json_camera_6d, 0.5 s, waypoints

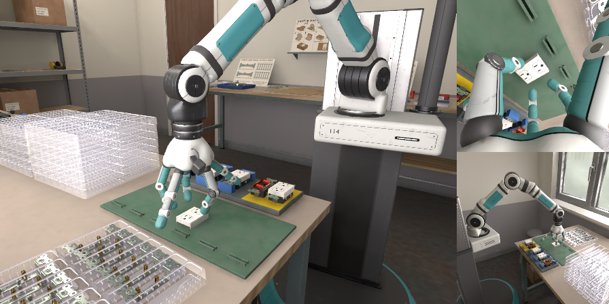R -81 110 658, 0 95 31, -80 -18 57, 58, tips 0 -37 146, 118 -38 124, 22 30 146, -22 29 146, -119 -38 123. Base. Camera 1103, 0 -95 -30
{"arm": {"position": [-0.081, 0.110, 0.658], "rotation": [-0.598, 0.245, -0.763, -0.801, -0.184, 0.570], "gripper": 0.058, "thumb": [0.000, -0.037, 0.146], "index": [0.118, -0.038, 0.124], "middle": [0.022, 0.030, 0.146], "ring": [-0.022, 0.029, 0.146], "little": [-0.119, -0.038, 0.123]}, "base": [0.000, 0.000, 0.000]}

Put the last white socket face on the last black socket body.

{"arm": {"position": [-0.082, 0.133, 0.666], "rotation": [-0.599, 0.240, -0.764, -0.801, -0.184, 0.570], "gripper": 0.058, "thumb": [0.000, -0.038, 0.146], "index": [0.119, -0.039, 0.123], "middle": [0.023, 0.030, 0.146], "ring": [-0.022, 0.029, 0.146], "little": [-0.120, -0.038, 0.122]}, "base": [0.000, 0.000, 0.000]}
